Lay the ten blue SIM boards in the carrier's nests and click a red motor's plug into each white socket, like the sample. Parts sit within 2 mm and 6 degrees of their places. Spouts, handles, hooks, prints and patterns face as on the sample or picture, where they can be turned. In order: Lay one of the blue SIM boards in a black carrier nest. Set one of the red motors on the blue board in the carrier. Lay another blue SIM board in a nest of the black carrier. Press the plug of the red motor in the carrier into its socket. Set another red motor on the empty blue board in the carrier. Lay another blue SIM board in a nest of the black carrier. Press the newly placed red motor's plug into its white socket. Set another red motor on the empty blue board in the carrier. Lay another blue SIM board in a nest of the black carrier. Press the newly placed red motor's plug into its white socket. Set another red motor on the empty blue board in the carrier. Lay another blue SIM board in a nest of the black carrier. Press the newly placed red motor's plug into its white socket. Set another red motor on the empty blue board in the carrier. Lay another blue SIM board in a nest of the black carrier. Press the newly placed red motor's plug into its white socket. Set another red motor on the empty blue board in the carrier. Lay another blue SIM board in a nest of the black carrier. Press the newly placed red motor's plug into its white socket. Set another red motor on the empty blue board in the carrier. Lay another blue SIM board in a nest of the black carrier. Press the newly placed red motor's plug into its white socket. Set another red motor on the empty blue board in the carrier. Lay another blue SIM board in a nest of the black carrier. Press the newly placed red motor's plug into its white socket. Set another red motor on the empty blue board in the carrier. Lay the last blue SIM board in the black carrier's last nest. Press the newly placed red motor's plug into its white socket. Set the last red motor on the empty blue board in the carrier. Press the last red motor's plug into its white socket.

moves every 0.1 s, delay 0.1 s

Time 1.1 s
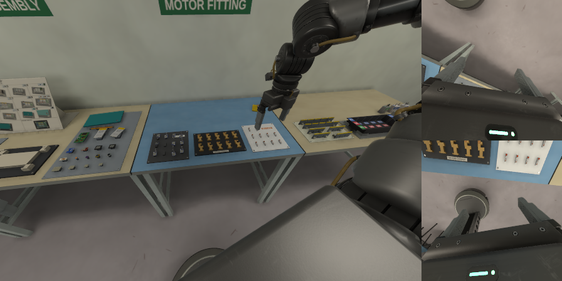C545 R552582355500600500589500545110e599492319 L363590272500600500410500455110e359498214

hold
R500498500 L500498500
R500495500e500495500 L500495500e500495500
R500489500e500489500 L500489500e500489500
R500484500e500483501 L500484500e499483501
R500479500e500479500 L500479500e500479500
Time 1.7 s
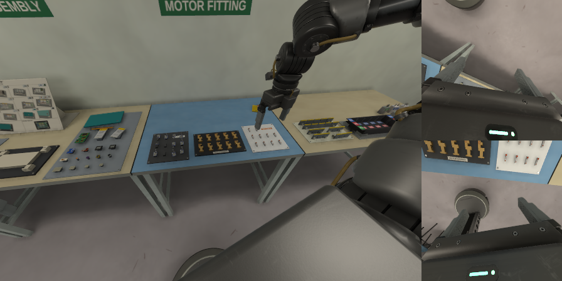C545 R552582355500600500589500545110e599490319 L363590272500600500410500455110e359497214

R500474500e500476499 L500474500e501476499
R500471500e500475497 L500471500e502474498
R500474499e500476498 L500474499e501476499
R500477499e500477499 L500477499e500477500
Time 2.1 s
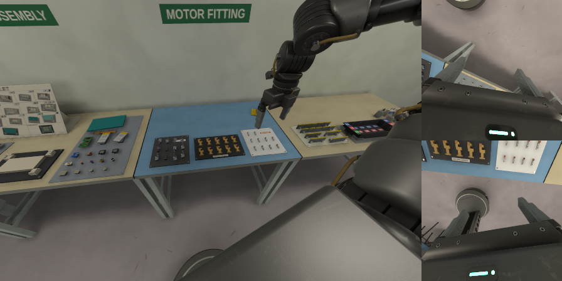C545 R551580355500600500589500545110e599490319 L363588272500600500410500455110e359496213

R500478500e500478500 L500478500e500478500
R500479500e500479500 L500479501e500479500
R500479500e500479500 L500479500e500479500
R500479500e500478500 L500479500e500478500
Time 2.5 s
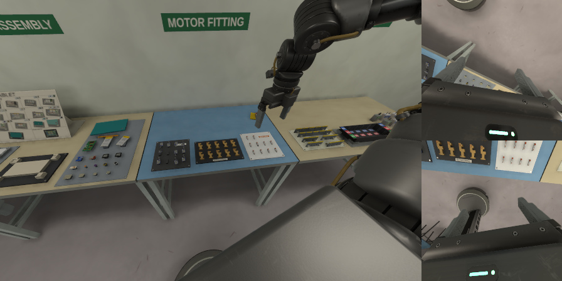C545 R551580355500600500589500545110e599490318 L363588272500600500410500455110e359496213

R500478500e500478501 L500478499e500478500
R500477500e500478500 L500477500e500477500
R500478500e500478500 L500478500e500478500
R500480500e500479500 L500480500e500479501
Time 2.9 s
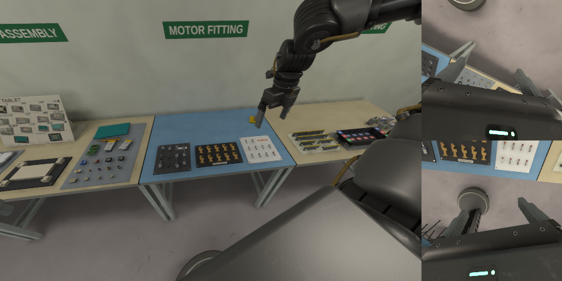C545 R551580355500600500589500545110e599490319 L363588272500600500410500455110e359496213

R500479500e500479500 L500479500e500479500
R500479500e500479500 L500479500e499479500
R500479499e500479500 L500479500e499479500
R500478499e500478500 L500478500e500478500
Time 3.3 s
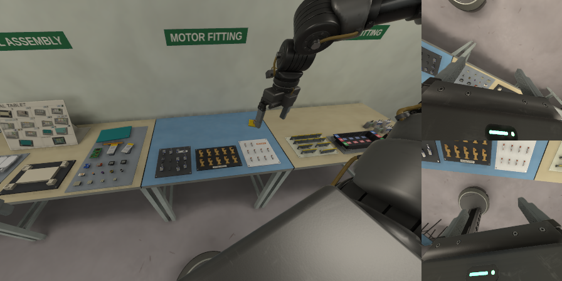C545 R551580355500600500589500545110e599490319 L363588272500600500410500455110e359496213

R500479500e500478500 L500478500e500478500
R500477500e500478500 L500477500e500477500
R501478500e500478501 L500479500e499478500
R500478500e500478501 L500478500e499478500
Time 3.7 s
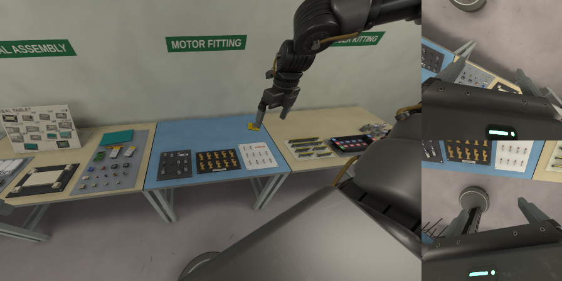C545 R551580355500600500589500545110e599490319 L363588272500600500410500455110e359496213

R500481500e500479502 L500481499e499479501
R500485500e500482503 L500485499e498482501
R500490500e500488502 L500491500e499488501
hold
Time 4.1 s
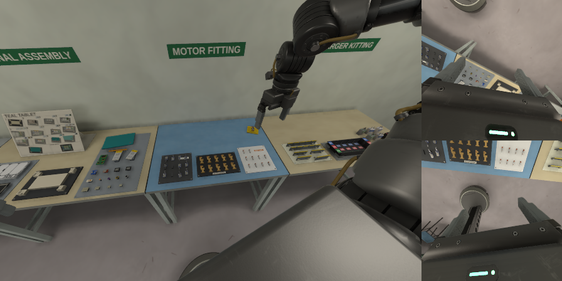C545 R551582355500600500589500545110e599491320 L363590272500600500410500455110e359497214

L500499500
hold
hold
hold
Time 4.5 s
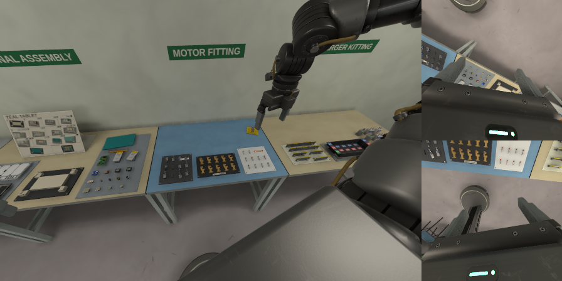C545 R551582355500600500589500545110e599492319 L363590272500600500410500455110e359498214

B500500499
B500500493
B500500482
B500500469
R502500500 L502499502 B500500457
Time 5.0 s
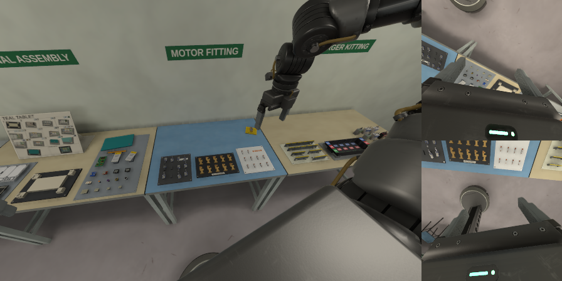C545 R552582355500600500589500545110e601492318 L363590272500600500410501455110e359498216

R503500500 B500500446
R503500500 B500500437
R502500500 B500500429
L501499500 B500500424
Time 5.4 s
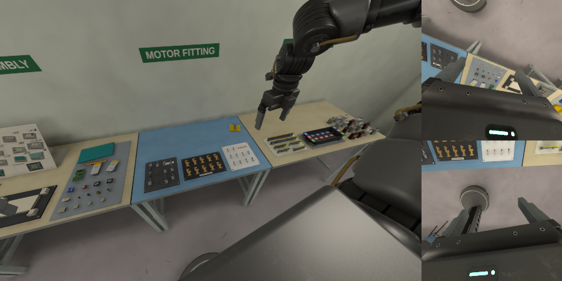C545 R552582355500600500589500545110e602492317 L363590273500600500410500455110e359498218

R501500499 B500500419
B500500418
L501500500 B500500417
B500500418
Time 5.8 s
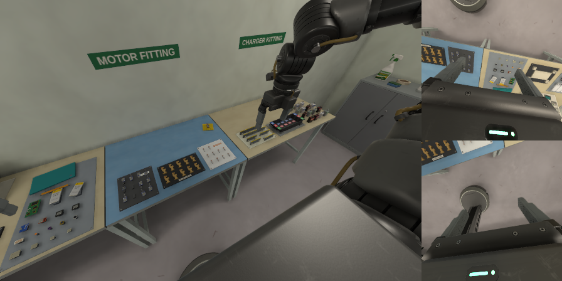C545 R552582355500600500589500545110e603492316 L363590273500600500410500455110e359497219

B500500422
B500500430
R499499499 B500500437
B500500447
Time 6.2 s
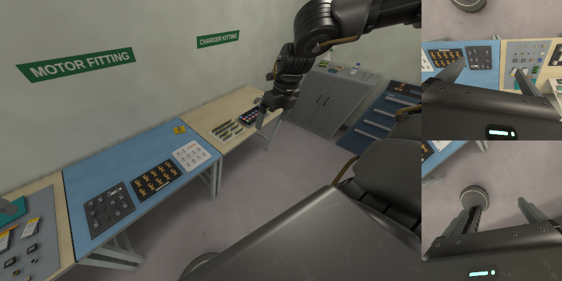C545 R552582355500600500589500545110e602492317 L363590273500600500410500455110e359497217

B500500456
R498499500 L499500499 B500500469
B500500481
L498500498 B501500493
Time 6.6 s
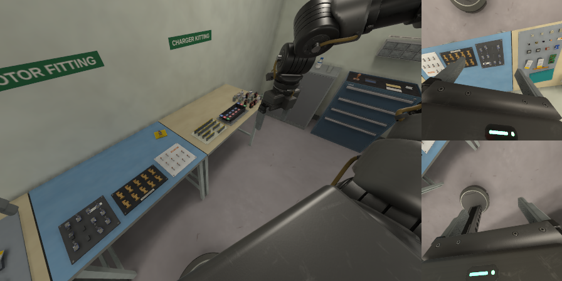C545 R552582355500600500589500545110e600492319 L363590273500600500410500455110e359497215

R498500500 B508500499
R498500500 B520500501
B534500500
B545500500
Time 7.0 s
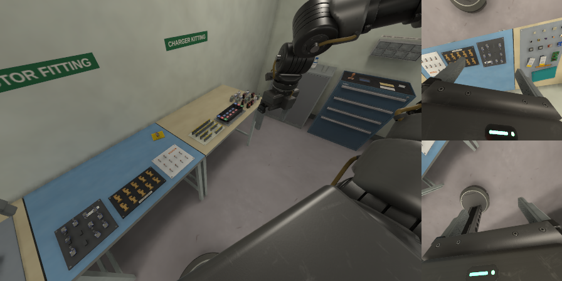C544 R551581356500600501589500545110e598492324 L363590273500600501410500455110e357498218

B555500500
B562500500
B567500500
B568500499
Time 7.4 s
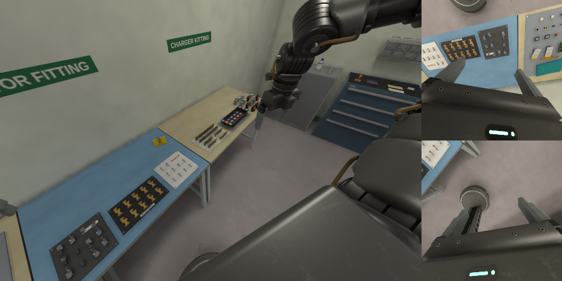C545 R551582355500600500589500545110e598492322 L363590272500600500410500455110e357498217

B568500499
B565500499
B558500500
L501499499 B549500500
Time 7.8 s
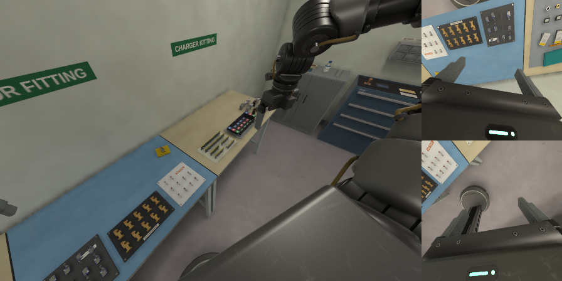C545 R552582355500600500589500545110e599492321 L363590272500600500410500455110e358497216

B539500500
B527500500
B514500500
B504500505
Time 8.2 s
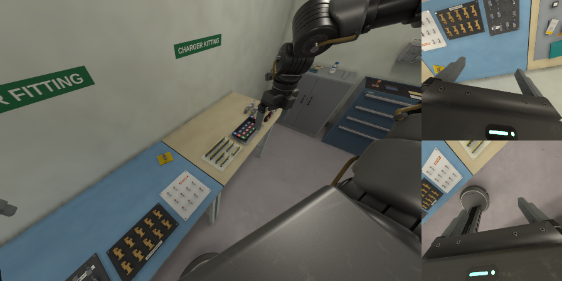C545 R552582355500600499589500545110e600491319 L363590272500600500410500455110e359497213

B499500518
L501499497 B499500535
R498499499 L499500498 B500500551
L496502499 B500500562
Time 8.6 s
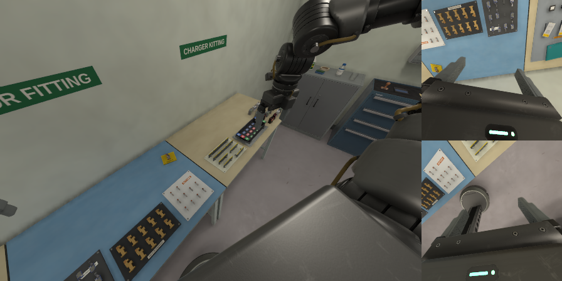C544 R551582355500600500589500545110e596492322 L363590272500600500410500455110e358498211

R495500502 B500500570
B500500575
B500500573
B500500569
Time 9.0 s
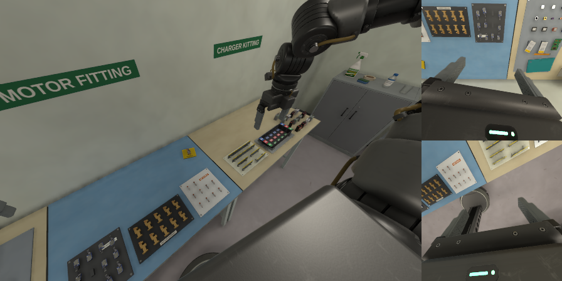C545 R551582355500600500589500545110e597491322 L363590272500600500410500455110e359498209

B500500557
B500500545
L501500502 B500500529
R502500501 B500500514
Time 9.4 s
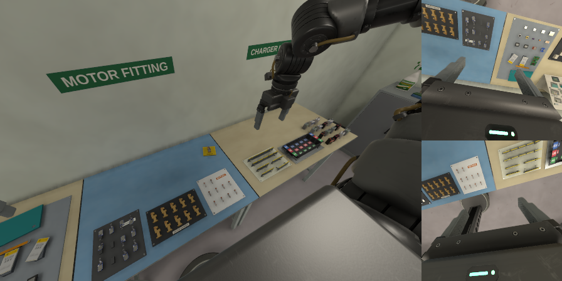C544 R551582355500600500589500545110e599491321 L363590272500600500410501455110e359498212

R503500499 L502499502
R503500499
hold
hold
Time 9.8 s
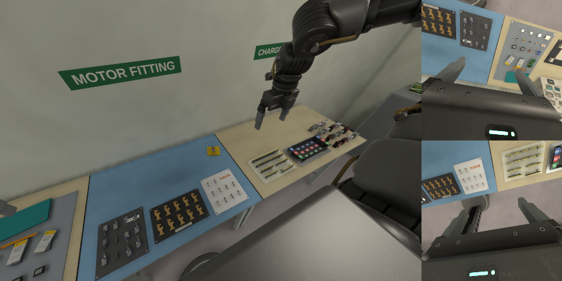C545 R551582355500600500589500545110e599491319 L363590272500600500410500455110e359497214

hold
hold
hold
hold
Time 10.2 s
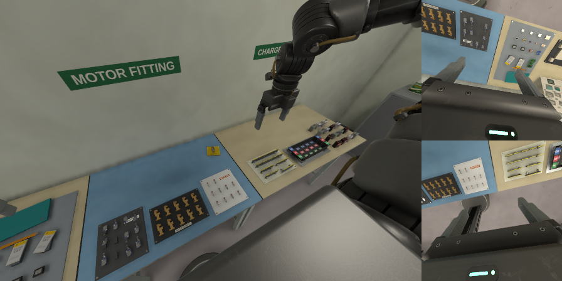C545 R551582355500600500589500545110e600491319 L363590272500600500410500455110e359497214

hold
hold
L497500498
L491500494501501501500
